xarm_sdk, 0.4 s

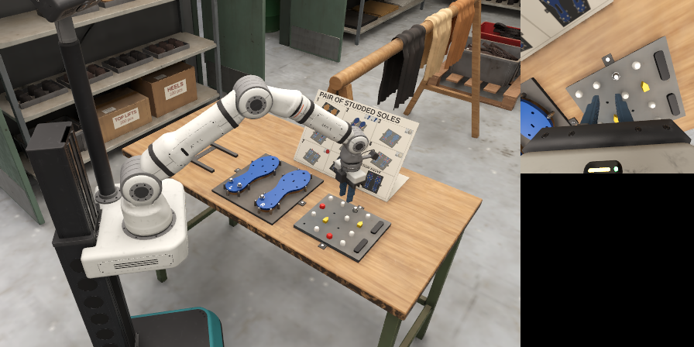R 715 41 68, 0 0 -100, 31 -95 0, 28. Base. Camera 228 -1059 1022, 14 79 -59, 99 -17 0
arm.set_servo_cartesian([715.4, 40.8, 67.7, -179.9, -0.3, 18.2])
arm.set_gripper_position(219)
base.move(0.0, 0.0, 0.0)

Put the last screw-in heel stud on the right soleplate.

arm.set_servo_cartesian([751.1, 30.5, 48.0, -180.5, -0.4, 40.4])
base.move(0.1, 0.0, 0.0)
